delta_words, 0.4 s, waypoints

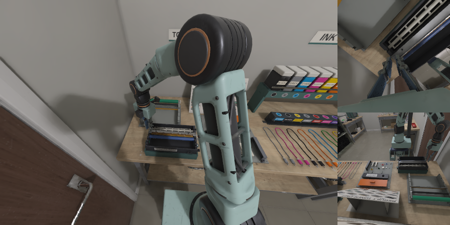R -120 538 419, 1 100 0, 84 -1 -54, 15. Base. Camera 1562, 0 70 71, 100 0 0

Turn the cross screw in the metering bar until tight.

R down 9 ccw 53 B500500500
